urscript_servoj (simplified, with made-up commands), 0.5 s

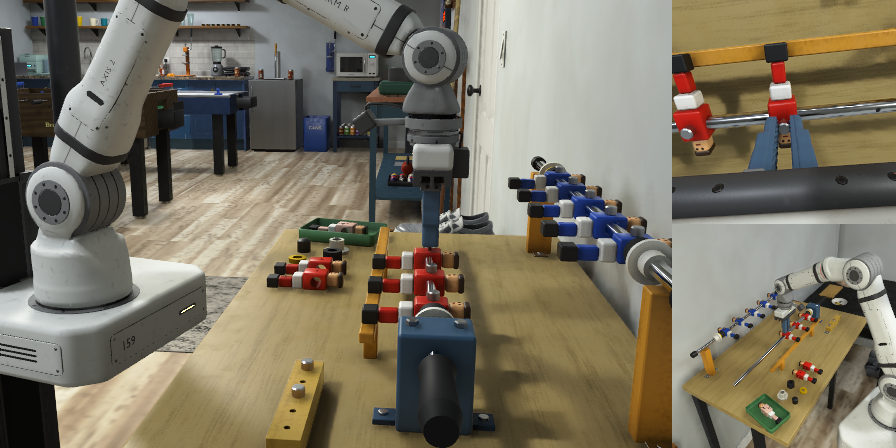R joints -3 24 94 1 61 -12, 602 28 106, 0 1 -100, -25 97 1, 11. Torso joints 403. Camera 815 -848 331, -36 91 -23, 93 37 0
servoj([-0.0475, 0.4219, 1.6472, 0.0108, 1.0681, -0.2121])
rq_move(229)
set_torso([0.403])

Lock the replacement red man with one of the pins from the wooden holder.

servoj([-0.0472, 0.4419, 1.6617, 0.0115, 1.0387, -0.2131])
rq_move(254)
